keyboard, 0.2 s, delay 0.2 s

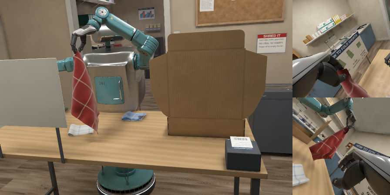R -591 324 1309, 41 81 -42, 57 -59 -58, 35, tips 15 22 124, 21 72 126, 4 71 125. L -341 83 1217, -25 96 -8, 57 21 80, 0, tips 16 -43 122, 21 -57 124, 4 -57 124. Base. Camera 536, -2 27 96, 100 7 0

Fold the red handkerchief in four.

-
